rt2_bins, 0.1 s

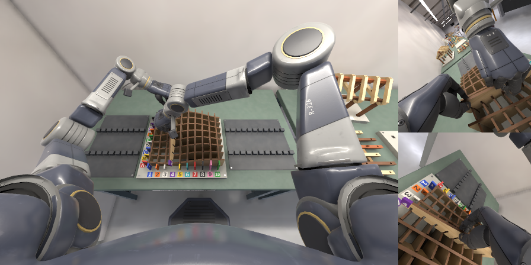R 451 136 148, 23 -19 -96, 5 98 -18, 1, tips 15 40 125, 23 55 125, 6 56 126, -10 42 56, -22 42 51. L 559 141 180, -4 -18 -98, 5 98 -18, 0, tips 15 -38 124, 16 -53 125, 7 -45 63, -10 -42 56, -22 -41 51. Base. Head 0 57. Camera 106 2 660, 54 0 -84, 0 -100 0

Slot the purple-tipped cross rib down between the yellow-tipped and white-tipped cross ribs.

0 128 127 133 132 128 129 255 128 128 128 128 128 128 128 128 128 128 128 128 128 128 128 128 127 133 133 128 128 254 128 128 128 128 128 128 128 128 128 128 128 128 128 128 128 128 128 128 128 128
